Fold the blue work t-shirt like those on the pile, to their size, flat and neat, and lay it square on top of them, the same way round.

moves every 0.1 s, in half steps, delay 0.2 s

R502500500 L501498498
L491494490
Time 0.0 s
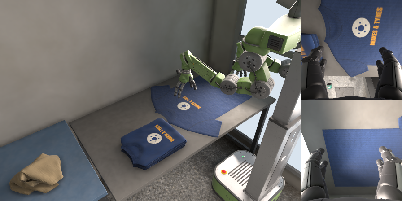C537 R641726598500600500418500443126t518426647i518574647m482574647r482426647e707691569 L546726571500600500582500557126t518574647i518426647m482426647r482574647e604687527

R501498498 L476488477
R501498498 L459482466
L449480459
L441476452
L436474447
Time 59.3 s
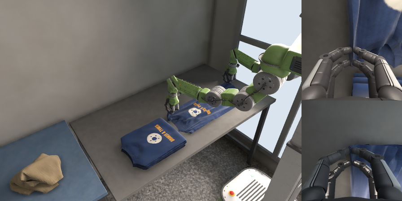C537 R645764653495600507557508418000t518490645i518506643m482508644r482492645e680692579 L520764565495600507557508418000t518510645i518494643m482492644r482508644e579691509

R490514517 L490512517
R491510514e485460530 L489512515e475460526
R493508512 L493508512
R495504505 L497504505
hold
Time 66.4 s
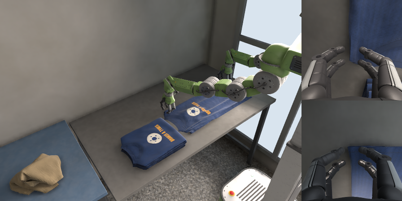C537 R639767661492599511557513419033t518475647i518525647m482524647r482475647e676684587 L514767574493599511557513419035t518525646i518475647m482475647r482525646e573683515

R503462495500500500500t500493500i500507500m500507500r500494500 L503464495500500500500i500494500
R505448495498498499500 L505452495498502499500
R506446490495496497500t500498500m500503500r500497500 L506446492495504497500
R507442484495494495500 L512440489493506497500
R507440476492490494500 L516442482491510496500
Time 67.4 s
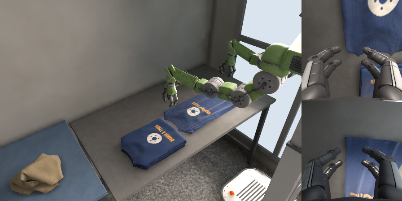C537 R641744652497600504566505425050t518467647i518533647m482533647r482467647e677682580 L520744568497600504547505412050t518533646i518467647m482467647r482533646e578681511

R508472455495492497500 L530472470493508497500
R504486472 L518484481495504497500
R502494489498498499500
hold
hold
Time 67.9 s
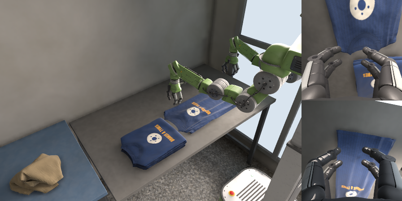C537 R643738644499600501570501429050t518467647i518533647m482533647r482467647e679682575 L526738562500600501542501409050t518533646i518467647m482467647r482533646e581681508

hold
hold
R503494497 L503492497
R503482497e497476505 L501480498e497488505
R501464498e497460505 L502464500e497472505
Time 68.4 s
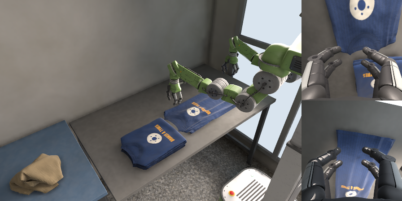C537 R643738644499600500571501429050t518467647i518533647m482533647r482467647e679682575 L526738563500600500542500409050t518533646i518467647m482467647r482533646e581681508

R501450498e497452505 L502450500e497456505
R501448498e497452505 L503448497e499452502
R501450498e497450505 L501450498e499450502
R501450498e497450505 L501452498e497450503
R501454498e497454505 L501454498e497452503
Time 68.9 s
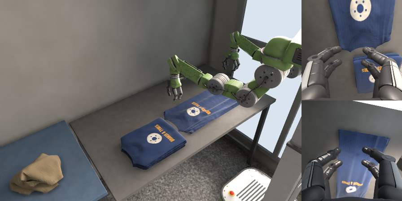C537 R643726644499600500571501429050t518467647i518533647m482533647r482467647e679670575 L526726563500600500542500409050t518533646i518467647m482467647r482533646e581671508

R501464498e497460505 L501464498e499458502
R501482498e497474505 L501480498e499474502
hold
hold
hold
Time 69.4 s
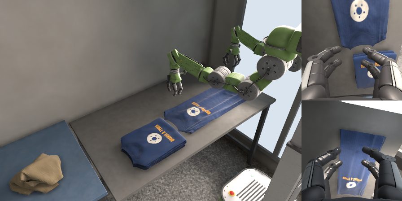C537 R643720644499600500571500429050t518467647i518533647m482533647r482467647e678662575 L526719563500600500542500409050t518533646i518467647m482467647r482533646e581663508

hold
hold
L503498497 B501498505
B502493517
B505486532
B507480546
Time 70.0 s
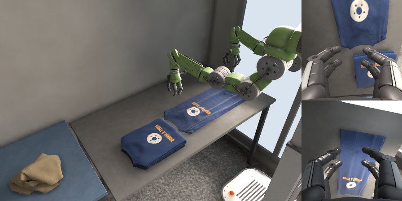C537 R642719644499600500571501430050t518467647i518533647m482533647r482467647e677663576 L526719562500600500543500410050t518533646i518467647m482467647r482533646e581663507

B509476557
B510473567
B512470573
B513468577
B513468578
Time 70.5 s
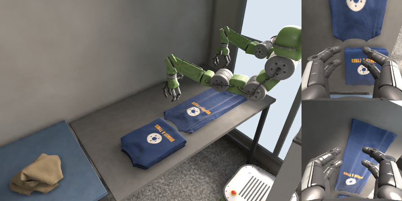C537 R617719645499600500583501445050t518467647i518533647m482533647r482467647e664662585 L519719542500600500559500420050t518533646i518467647m482467647r482533646e584663498

B512470575
B511472569
B509475560
B507479550
B505485537
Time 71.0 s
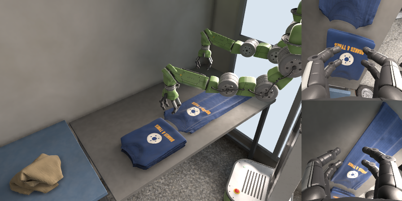C537 R583720638499600500595500468050t518467647i518533647m482533647r482467647e645662593 L516719513500600500578500438050t518533646i518467647m482467647r482533646e590663488

B503491523
hold
hold
hold
hold
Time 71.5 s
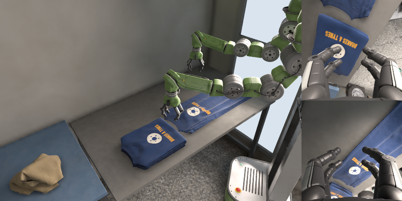C537 R572720633499600500597500478050t518467647i518533647m482533647r482467647e639663594 L517719502500600500584500446050t518533646i518467647m482467647r482533646e593663485

hold
hold
R503502497500496500500 L512500507500508500500
R504506493500494500500 L524502513500516500500
R505508488500492500500 L533502517500520500500
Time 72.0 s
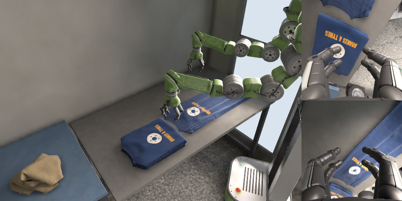C537 R572719633499600500597501478050t518467647i518533647m482533647r482467647e639663593 L517719502500600500584500445050t518533646i518467647m482467647r482533646e593663485

R505508488500490500500 L536502520500522500500
R505510486500488500500 L538506524500526500500
R503514487500488500500 L541508525500528500500
R503514487500488500500 L544510529500528500500
R505516486500488500500 L546512530500530500500
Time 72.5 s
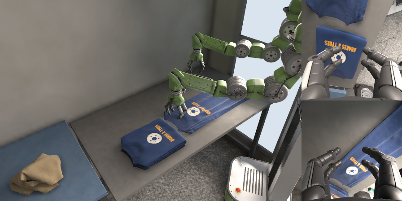C537 R573722630500600500599500486050t518467647i518533647m482533647r482467647e640664592 L525721508500600500571500430050t518533646i518467647m482467647r482533646e600668487

R507518484500486500500 L551514531500532498500
R507518484500486500500 L553514533500534498500
R505518485500484502500 L556516536500536500500
R505520485500484502500 L558518538500536500500
R505522485500484500500 L559518540500538500500
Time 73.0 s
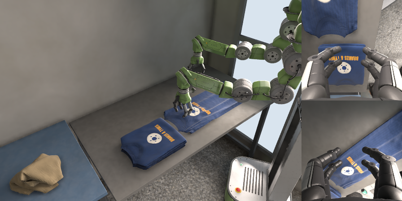C537 R574727627500600500600500498050t518467647i518533647m482533647r482467647e642667590 L537724516500600500548500412050t518533646i518467647m482467647r482533646e610673489

R506522482500484500500 L561520539500538498500
R506524482500484500500 L563524541500538498500
R506524482500484500500 L563524543502540500500
R507526484500484500500 L566524544502540500500
R507528484500482500500 L566526544500540500500
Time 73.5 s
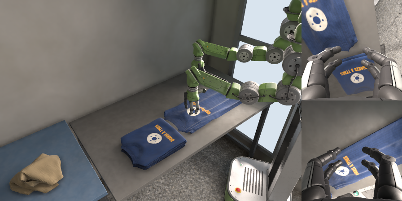C537 R574733623500600500599500513050t518467647i518533647m482533647r482467647e644671587 L552730527500600499516500401050t518533646i518467647m482467647r482533646e621679490

R505526485500482500500e500504498 L568528544500540498500e530526505
R505526485500484500500e503510493 L566528544500538498500e514516505
R506528482500484500500e501508496 L566528544500538500500e528520504
R506528482500484500500e501500496 L566528544502538500500e528520504
R507528484502484501500 L568530544502538500500
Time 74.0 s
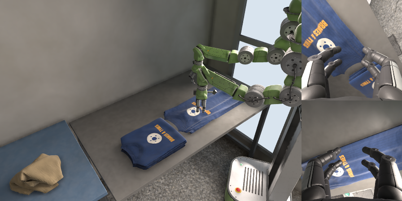C537 R575741619500600500596500528050t518467647i518533647m482533647r482467647e645673585 L569737539500600499480499402050t518533646i518467647m482467647r482533646e629684491

R507526486502484501500 L566530544500536500500
R507528484500484500500 L566532544500536500500
R505528486500486500500 L564534545501534498500
R505530486500486500500 L562534543501534498500
R505528486500486500500 L559534542502532500500
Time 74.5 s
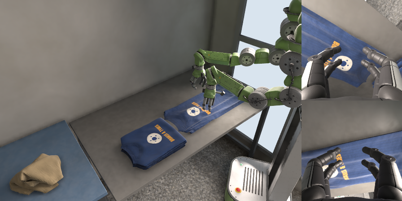C537 R577748616500600500591500542050t518467647i518533647m482533647r482467647e646675583 L585745551499600499449499414050t518533646i518467647m482467647r482533646e635688493

R505526486500488500500 L559534540500530500500
R505524488500488502500e505522495 L556532536500528500500e506502509
R506522490500488502500 L551528533502526500500
R506522490500490500500 L548528530502524500500
R504518491500492500500 L542524529502522500500
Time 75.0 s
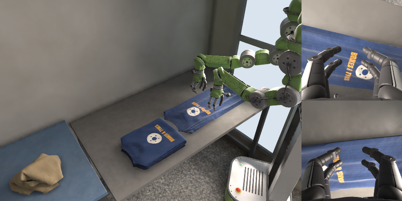C537 R578756613500600500585500552050t518467647i518533647m482533647r482467647e647679582 L600754562500600499428499431050t518533646i518467647m482467647r482533646e639690496

R504516491500492500500 L537522524500518500500
R503510493 L524512513500510500500
L509504504502504500500
hold
hold
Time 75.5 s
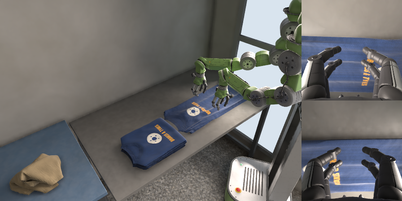C537 R578760611500600500582500557050t518467647i518533647m482533647r482467647e647680581 L608760568500600499418499443050t518533646i518467647m482467647r482533646e640691498

hold
hold
L500498498
R500500498 L497500497
hold
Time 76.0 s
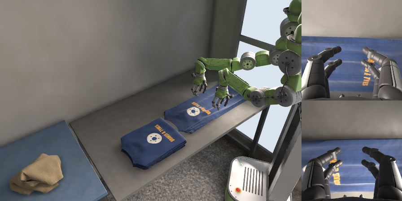C537 R578760611500600500582500557050t518467647i518533647m482533647r482467647e648680581 L608760568500600500418500443050t518533646i518467647m482467647r482533646e640691498

hold
hold
R504516493 L500516500
R506536490 L500536502
R506542492 L500542500
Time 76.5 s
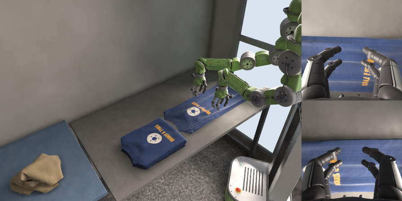C537 R578761611500600500582500557050t518467647i518533647m482533647r482467647e647681581 L608761568500600500418500443050t518533646i518467647m482467647r482533646e640691498

R501534498 L500534500
R501526498 L500526498
R501520498 L501522498
R501512498 L501514498
R502508500 L503510497
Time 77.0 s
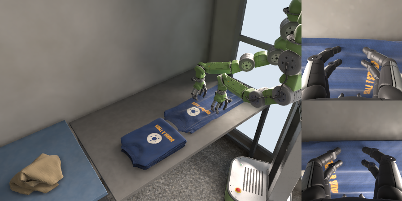C537 R579770610501600500582500557050t518467647i518533647m482533647r482467647e646683582 L607770569500600500418500443050t518533646i518467647m482467647r482533646e639693500

R503506497 L501506498
R501504498 L501504498
hold
L501502498
hold
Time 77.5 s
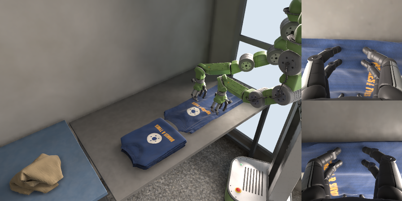C537 R579771610500600500582500557050t518467647i518533647m482533647r482467647e646683582 L607771569500600500418500443050t518533646i518467646m482467647r482533646e639693500

hold
R501504498t500502500i500498500m500498500r500502500 L501504498t500499500i500501500m500502499r500499500
Rt500504499i500494499m500494499r500506499 Lt500496500i500506499m500506499r500494499
Rt500512497i500483496m500483496r500517496 Lt500488498i500517496m500517496r500483496
Rt500519495i500473492m500473492r500527492 Lt500480495i500528492m500528492r500472492
R502502500t500519494i500474491m500474491r500527491 Lt500480494i500527491m500527491r500473491
R502500500t500510498i500487497m500487497r500513497 Lt500489498i500514497m500514497r500486497
Rt500504500i500497501m500496501r500505500 Lt500497500i500503501m500504500r500496500
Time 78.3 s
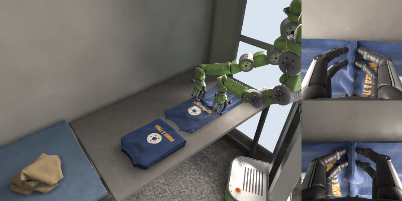C537 R579772610500600500582500557009t518485642i518510640m482511641r482489641e646683582 L607772569500600500418500443007t518514642i518492640m482491640r482510640e639694500

Rt500500501i500502503m500501502r500500501 Lt500501502i500496503m500499502r500501502
Rt500493503i500510504m500509504r500492503 Lt500508502i500488504m500490503r500509503
Rt500489503i500515504m500515504r500486503 Lt500512503i500482505m500484504r500515504
Rt500489502i500514503m500514503r500486503 Lt500511503i500485504m500485504r500514504
Rt500491501i500512502m500512502r500488502 Lt500508502i500488503m500487503r500511503
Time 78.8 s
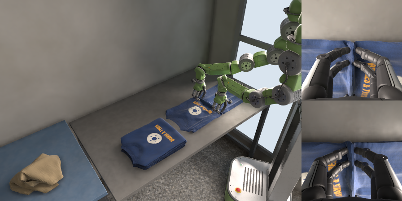C537 R579772610500600500582500557021t518480645i518517645m482517645r482483645e646683582 L608772569500600500418500443021t518521645i518483645m482483644r482517645e639693500

Rt500494501i500509501m500509501r500491501 Lt500506501i500491502m500491502r500509502
Ri500507501m500507501r500493501 Li500492501m500493501r500508501
Rt500501501i500501501m500501501r500499501 Lt500499500i500499500m500499500r500502500
Rt500503499i500496499m500495499r500505499 Lt500493499i500509498m500508498r500491498
Rt500512496i500483495m500483495r500517495 Lt500486496i500520494m500519494r500480494
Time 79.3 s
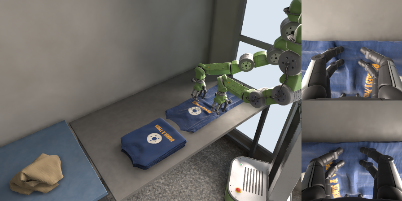C537 R578772610500600500582500557039t518472647i518527646m482527646r482473646e646683582 L607771569500600500418500443039t518528647i518473647m482473647r482526647e639693500

Rt500520493i500473490m500472490r500528490 Lt500481493i500528489m500528489r500472489
Rt500519494i500474490m500474490r500526490 Lt500487495i500519493m500519493r500481493
Rt500509498i500488497m500487496r500513496 Lt500496500i500505500m500506499r500494499
Rt500503500i500497501m500495500r500507499 Lt500499501i500501501m500503500r500496500
Rt500501501i500500502m500498501r500504500 Lt500503502i500495503m500498502r500503502
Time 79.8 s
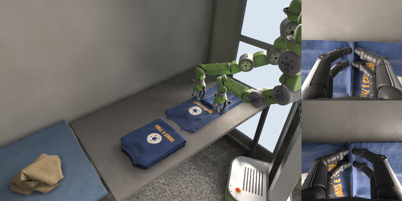C537 R579772610500600500582500557004t518487643i518507641m482509641r482490642e646683582 L607772569500600500418500443003t518513643i518493641m482490642r482509642e639694500

Rt500500501i500502502m500500501r500502500 Lt500507502i500488504m500491503r500510503
Rt500499501i500502502m500501501r500500501 Lt500508503i500486504m500489504r500512504
Rt500499501i500503502m500502502r500499501 Lt500507502i500488503m500489503r500511503
Rt500499501i500503502m500502502r500499501 Lt500505501i500491502m500492502r500509502
Rt500499501i500503501m500502501r500499500 Lt500499500i500502500m500501500r500499500
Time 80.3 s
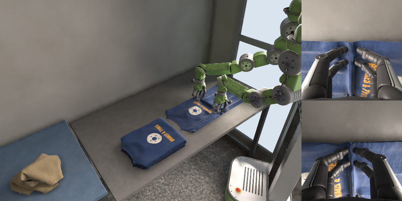C537 R579772610500600500582500557009t518486645i518511644m482511644r482488645e646683582 L608772569500600500418500443024t518520646i518481646m482481646r482518646e639693500

Rt500497501i500504501m500504501r500497501 Lt500493499i500510498m500509498r500491498
Rt500496501i500506501m500506501r500494501 Lt500487496i500519494m500518494r500482494
Rt500496501i500506501m500506501r500494501 Lt500484494i500522491m500522491r500478491
Rt500496501i500506501m500506501r500494501 Lt500491497i500512496m500512496r500488496
Ri500505502m500505501r500495501 Lt500497500i500503500m500505500r500494499
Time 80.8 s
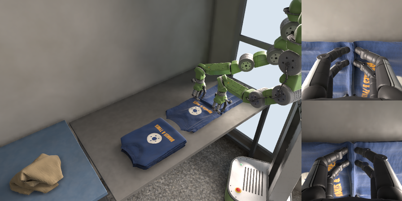C537 R578772610500600500582500557017t518483646i518516645m482516646r482484646e646683582 L608772569500600500418500443003t518511644i518493643m482491643r482509643e639693500

Rt500501500i500499500m500498500r500502500 Lt500498500i500502500m500504500r500496499
Rt500509497i500488496m500487496r500512496 Lt500501501i500498501m500500501r500500501
Rt500516494i500478491m500478491r500522491 Lt500504502i500493503m500494502r500506502
Rt500517493i500477489m500476489r500524489 Lt500505502i500491503m500493502r500508502
Rt500510497i500487495m500486495r500515494 Lt500505501i500492502m500493502r500508502
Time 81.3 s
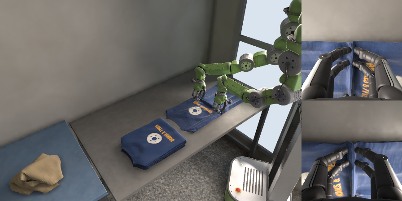C537 R579772610500600500582500557004t518488644i518509643m482509643r482490643e646683582 L608772569500600500418500443007t518513645i518490645m482489645r482511645e639693500

Rt500505499i500493498m500492498r500510497 Lt500504501i500493502m500494502r500507502
Rt500506498i500492497m500491497r500511496 Lt500498500i500503500m500502500r500498500
Rt500506498i500493498m500492497r500510497 Lt500492498i500511497m500509497r500491497
Rt500504499i500496499m500495499r500506498 Lt500487495i500518492m500517493r500483493
Rt500502500i500498500m500497500r500504499 Lt500489496i500516493m500516494r500484494
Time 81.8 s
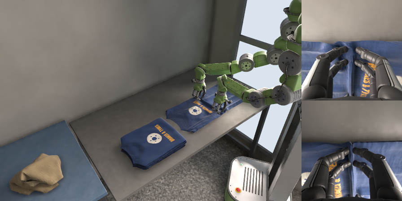C537 R579772610500600500582500557003t518489645i518509644m482509644r482490645e646683582 L608772569500600500418500443010t518514646i518487646m482487646r482513645e639693500

Rt500506498i500492497m500491497r500510496 Lt500489495i500515493m500515493r500485493
Rt500510496i500487495m500486494r500514494 Lt500490496i500514494m500514494r500485494
Rt500515493i500479490m500479489r500522489 Lt500485493i500521489m500521489r500479489
Rt500517492i500477488m500476488r500525487 Lt500484492i500523488m500523488r500477488
Rt500517491m500476487
Ri500477487r500526486 Lt500483492
Rt500517491 Li500523487r500476487
Lm500524487
Li500524487
hold
Lt500483491
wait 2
R501492498 L500492498
R500482498 L499482496
R497472497 L499472496
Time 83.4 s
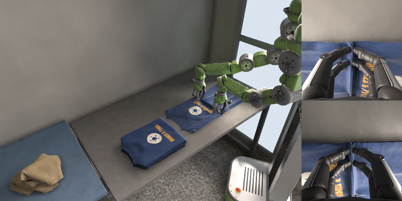C537 R579771610500600500582500557002t519490645i518508644m482508644r482490645e646683582 L607771568500600500418500443001t518509645i518492645m482491644r482509644e639693500

R497468497 L497468495
R495464495 L494464493
R492460494 L494464491
R490460492 L492462492
R489464490 L489462490
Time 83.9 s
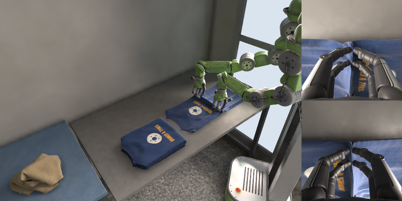C537 R577764610500600500582500557002t519490645i518508644m482508644r482490645e646682581 L606763567500600500418500443001t518509645i518492645m482491644r482509644e640692498

R488466491 L489466488
R488468491 L489468490
R489472490 L489472490
R491476490 L490478492
R494486493 L494488493
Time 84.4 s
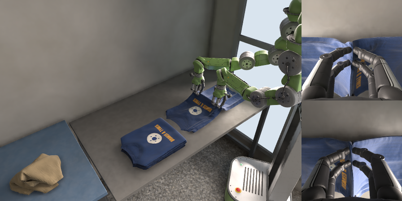C537 R574755607500600500582500557002t519490645i518508644m482508644r482490645e645679580 L603755565500600501418500443001t518509645i518492645m482491644r482509644e639690496

R500494498
L501498498
R502498500
hold
hold
hold
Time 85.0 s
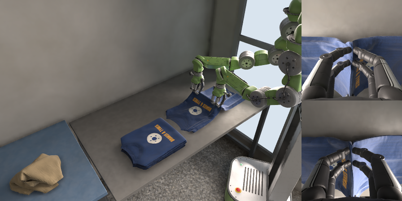C537 R573754607500600500582500557002t519490645i518508644m482508644r482490645e644678580 L602754565500600500418500443001t518509645i518492645m482491644r482509644e639690496

hold
R497488495 L497488495498500500500
R489476490499500502500 L489476490499500502500
R485466487 L485468487499500502500
R484464485499500502500 L484466485499500502500
R482462484499500502500 L482460486499500502500
R480458484499500504500 L482460484499500502500
